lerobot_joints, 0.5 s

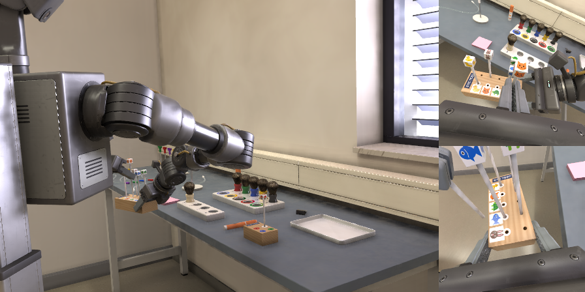R joints 67 29 -87 89 -31 -10 -108, 617 -32 73, 35 67 -65, 88 -47 0, 70. L joints 51 17 -51 111 -64 -63 -76, 596 8 183, 71 -41 -57, -47 -88 4, 4. Torso joints 690. Camera -829 -696 478, 96 26 -13, 25 -97 -5
{"right_j1.pos": 66.8, "right_j2.pos": 28.8, "right_j3.pos": -86.6, "right_j4.pos": 88.7, "right_j5.pos": -31.3, "right_j6.pos": -9.8, "right_j7.pos": -108.1, "right_grip.pos": 64, "left_j1.pos": 51.4, "left_j2.pos": 16.8, "left_j3.pos": -50.6, "left_j4.pos": 110.6, "left_j5.pos": -63.5, "left_j6.pos": -62.5, "left_j7.pos": -76.4, "left_grip.pos": 3, "t1.pos": 690.3}

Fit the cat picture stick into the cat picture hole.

{"right_j1.pos": 66.6, "right_j2.pos": 29.0, "right_j3.pos": -86.5, "right_j4.pos": 88.9, "right_j5.pos": -30.9, "right_j6.pos": -9.8, "right_j7.pos": -108.2, "right_grip.pos": 55, "left_j1.pos": 51.8, "left_j2.pos": 21.1, "left_j3.pos": -49.7, "left_j4.pos": 105.0, "left_j5.pos": -54.2, "left_j6.pos": -55.1, "left_j7.pos": -87.5, "left_grip.pos": 0, "t1.pos": 690.3}
